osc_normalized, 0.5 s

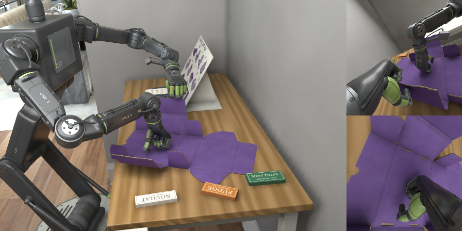R 452 -107 -2, -20 -42 -88, 40 79 -47, 8, tips 16 18 107, 20 42 63, 6 39 68, -10 40 66, -21 39 60. L 504 67 138, -2 -33 -94, -48 83 -28, 10, tips 16 -18 107, 21 -42 63, 6 -43 74, -10 -40 66, -22 -39 60. Base. Camera 783 -1137 701, -20 87 -45, 98 19 -6

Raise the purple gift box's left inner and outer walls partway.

[0.001, -0.003, -0.001, 0.000, 0.000, 0.000, 0.80, 0.000, 0.000, 0.000, 0.000, 0.000, 0.000, 0.000, 0.000, 0.000, 0.000, 0.000, 0.000, 0.000, 0.000, 0.000, -0.020, -0.192, 0.031, 0.082, -0.014, -0.001, 0.81, 0.000, 0.000, 0.000, 0.000, 0.000, 0.000, 0.000, 0.000, 0.000, 0.000, 0.000, 0.000, 0.000, 0.000, 0.000, 0.000, 0.000, 0.001]
